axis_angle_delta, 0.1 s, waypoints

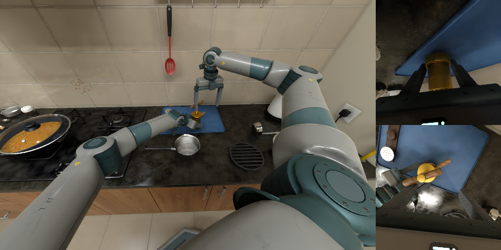R 571 -475 186, 1 0 -100, -29 -96 0, 120. L 616 -438 30, 24 -70 -68, 95 32 0, 72. Head -33 43. Camera 123 -51 605, 61 -40 -69, -55 -84 0

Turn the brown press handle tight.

right position: 7.4 -1.0 -0.2; rotation: 0.02 0.04 1.00 9.9; gripper: 12.0
left position: 0.0 0.0 0.0; rotation: 1.00 0.01 0.10 0.4; gripper: 6.1
head: 0.9 0.0
